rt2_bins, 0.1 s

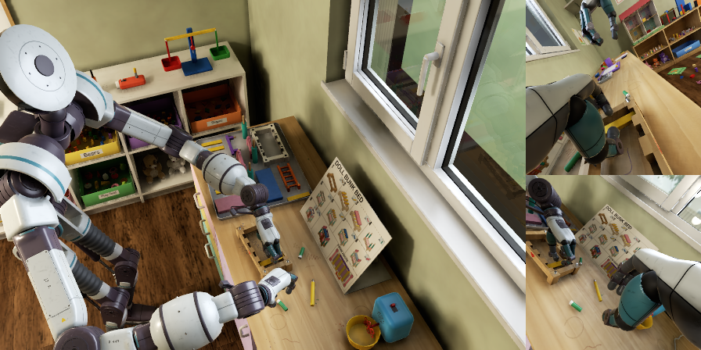R 779 -302 208, 11 14 -98, 61 77 18, 40, tips 22 27 153, 34 88 154, 9 88 154. L 739 -56 45, 16 -36 -92, -47 79 -39, 12, tips 24 -35 133, 26 -81 135, 8 -54 89. Base. Camera 843 -1106 1564, -8 70 -71, 100 6 -5

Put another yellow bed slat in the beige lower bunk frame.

0 128 128 128 128 128 128 169 128 128 128 128 128 128 128 128 128 124 137 133 130 129 126 230 128 128 128 128 128 128 128 128 128 128 128 128
